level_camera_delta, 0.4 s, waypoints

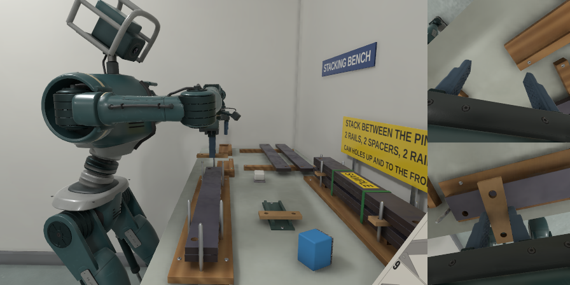R -6 199 966, 0 100 0, -4 0 -100, 31. L 29 203 1530, -1 100 0, 78 1 63, 86. Base. Camera 335, 0 16 99, 100 1 0

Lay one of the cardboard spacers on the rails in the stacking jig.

R499505503500500500490 L500500500 B500500500
